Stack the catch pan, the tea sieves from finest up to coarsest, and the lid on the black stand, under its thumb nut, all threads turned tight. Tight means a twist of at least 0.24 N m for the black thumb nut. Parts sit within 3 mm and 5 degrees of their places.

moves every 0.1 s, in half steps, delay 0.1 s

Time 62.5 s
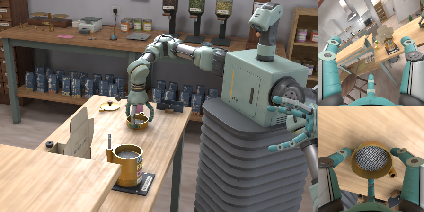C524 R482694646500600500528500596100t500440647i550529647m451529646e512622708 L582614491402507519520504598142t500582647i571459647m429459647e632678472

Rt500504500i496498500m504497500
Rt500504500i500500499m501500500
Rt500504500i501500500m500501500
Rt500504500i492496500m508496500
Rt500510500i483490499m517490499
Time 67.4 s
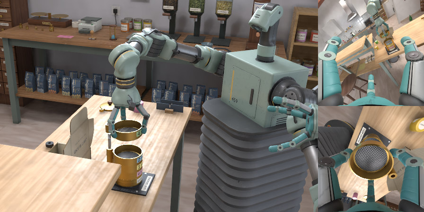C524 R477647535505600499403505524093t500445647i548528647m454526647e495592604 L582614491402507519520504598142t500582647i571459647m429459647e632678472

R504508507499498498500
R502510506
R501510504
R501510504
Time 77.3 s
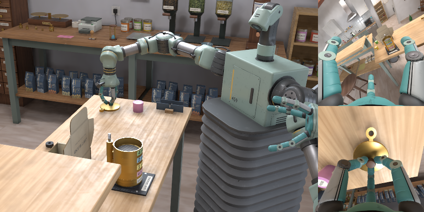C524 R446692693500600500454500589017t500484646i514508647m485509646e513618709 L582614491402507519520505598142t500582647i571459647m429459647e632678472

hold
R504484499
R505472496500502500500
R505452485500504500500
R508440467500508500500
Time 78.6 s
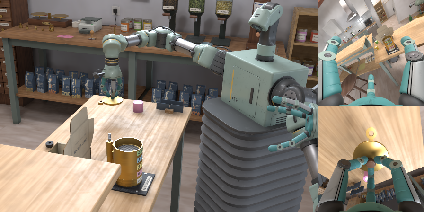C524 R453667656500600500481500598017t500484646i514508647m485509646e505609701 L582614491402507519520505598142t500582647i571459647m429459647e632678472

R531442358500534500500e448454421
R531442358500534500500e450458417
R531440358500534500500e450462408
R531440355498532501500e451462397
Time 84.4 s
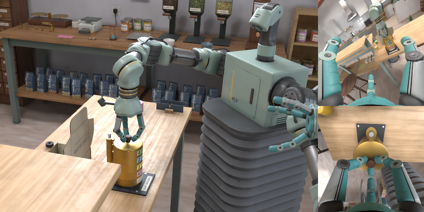C524 R478655536500600501568499574022t500481647i516509647m483510647e492599604 L582614491402507519520504598142t500582647i571459647m429459647e632678472

R503472503t500494500i506503500m495503500
R503452503t500491500i509505500m493504500
R503440503498502501500
R501440502
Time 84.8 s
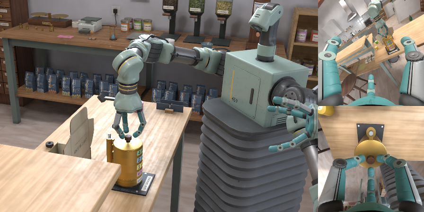C524 R478648536500600501568499573038t500473647i523513647m477513647e494595604 L582614491402507519520504598142t500582647i571459647m429459647e632678472

R503454503
R501474502497500500500t500499500
hold
hold
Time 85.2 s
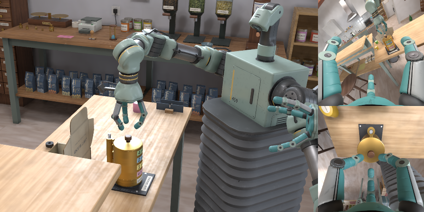C524 R478642535500600500568500573041t500471647i525515647m475514647e495592604 L582614491402507519520504598142t500582647i571459647m429459647e632678472

hold
hold
hold
B507502506
B519505515
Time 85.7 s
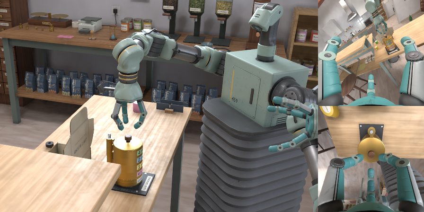C524 R478643535500600500568500573041t500471647i525515647m475514647e494592603 L582614491402507519520504598142t500582647i571459647m429459647e632678472

B532508526
B541510533
R493504495 B546512537
B544512535
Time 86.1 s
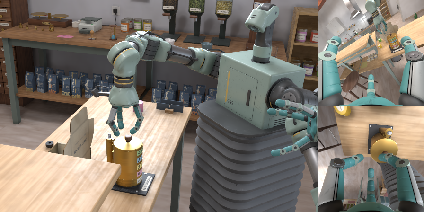C524 R472643517500600500562500578041t500471647i525515647m475514647e483592583 L580614480401507512512504599142t500582647i571459647m429459647e630678464

B537510530
B526507521
B512503511
hold
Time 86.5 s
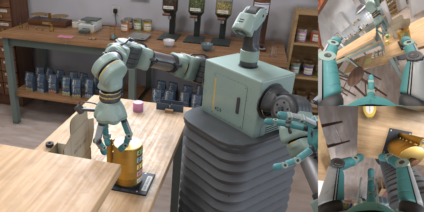C524 R468643496500600500556500583042t500471647i525515647m475514647e474591568 L578614468400507504504504600142t500582647i571459647m429459647e630678458

hold
R501498507500500500500
hold
hold
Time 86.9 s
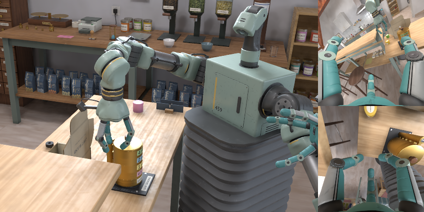C524 R469642499500600499556500583042t500471647i525515647m475514647e475592568 L579614471400507504504505600142t500582647i571459647m429459647e630678459

hold
hold
hold
hold
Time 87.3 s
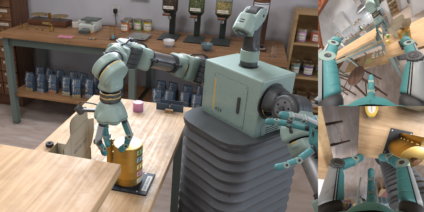C524 R468643497500600500556500583042t500471647i525515647m475514647e475592568 L578614469400507504504504600142t500582647i571459647m429459647e630678458

hold
hold
R493492514500496503500t500497500i502501499m497502499
R484484527497490505500t500495500i504503499m495503499
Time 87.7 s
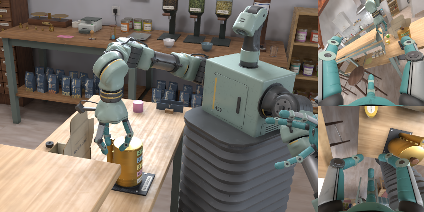C524 R468643498500600500556500583042t500471647i525515647m475514647e475592568 L578614469400507504504504600142t500582647i571459647m429459647e630678458

R466470553493478514500m496503500
R450460577490468519500
R433448600491458526500
R423440613491452529500m499500500
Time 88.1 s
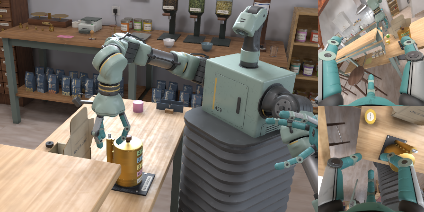C524 R461638506492600495544508590051t500466647i529517646m471517647e469587583 L579614469400507504504504600142t500582647i571459647m429459647e630678458

R418436620493448532500
R417434621494448536500
R417434621498448538500
R417436621501450538500
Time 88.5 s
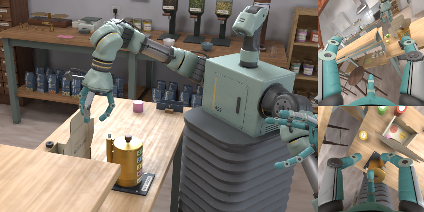C524 R446627527475596486511518598052t500466647i529517646m470517647e465581608 L578614469400507504504504600142t500582647i571459647m429459647e630678459

R415448623506450534500
R414462621509450529500
R414490618517448520500
R415514615523448509500
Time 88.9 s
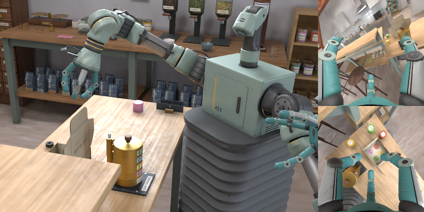C524 R430618547461590478477514596052t500466647i529517646m470517647e466581630 L579614469400507504504504600142t500582647i571459647m429459647e630678459

R416544614530446498500
R415562613532446488500
R416574611533444483500
R418578607531444481500
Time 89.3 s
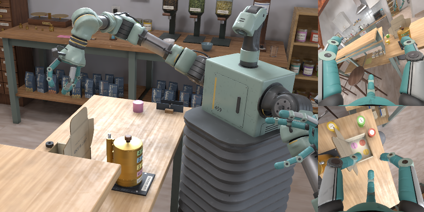C524 R415626567470594483447499585052t500466647i529517646m470517647e465586639 L578614469400507504504504600142t500582647i571459647m429459647e630678459

R426580598527448482500
R438586585523456483500
R453590564517470486500
R467596544511480488500
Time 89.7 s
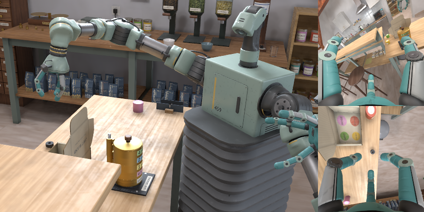C524 R402641584485598491424494565052t500466647i529517646m470517647e462593637 L578614470400507504504504600142t500582647i571459647m429459647e630678459

R479600528508490491500
R489604520506496492500
R490606516506500492500
R490606516506500492500
